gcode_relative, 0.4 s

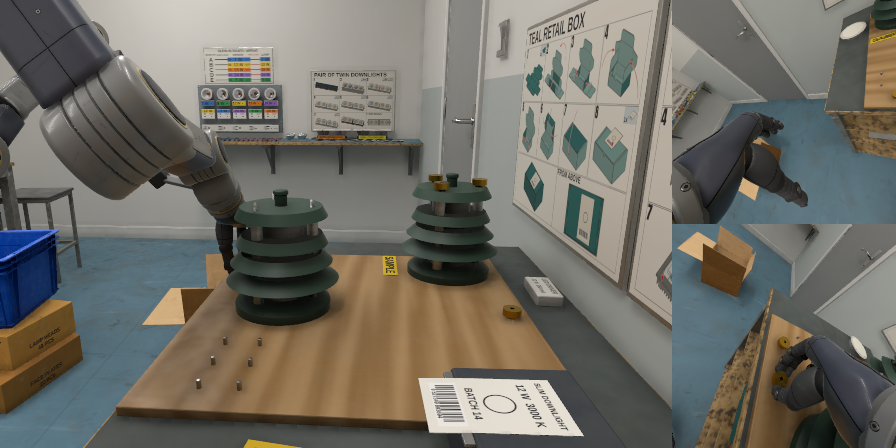R 450 -54 30, 0 0 -100, 86 51 0, 19, tips 15 29 124, 24 63 126, 6 63 125, -10 40 65, -21 40 58. L 435 274 219, 0 0 -100, -100 0 0, 96, tips 15 12 123, 21 -106 124, 4 -106 125, -13 -107 122, -28 -104 102. Base. Camera 67 -813 321, 60 76 -25, 79 -62 0

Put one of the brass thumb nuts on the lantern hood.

T1 G91 G1 X0.8 Y-2.3 Z55.7 A-0.5 B-0.1 C1.0 S2.9
T1 M100 (thumb) 0.0 2.5 -0.6
T1 M100 (index) 0.0 -1.5 -0.3
T1 M100 (middle) 0.0 -1.0 -0.1
T1 M100 (ring) 0.0 0.0 -2.7
T1 M100 (little) 0.7 0.5 -2.5
